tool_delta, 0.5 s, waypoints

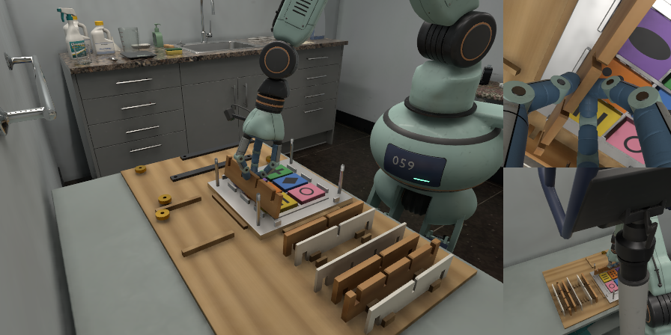R 2 358 654, -22 97 -13, 82 25 52, 5, tips 0 -16 146, 5 5 145, -7 5 144. Base. Camera 446, 0 46 89, 100 1 0

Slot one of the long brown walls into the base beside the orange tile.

R500502505498500500495t500512494i490492493m509493494 B500500500
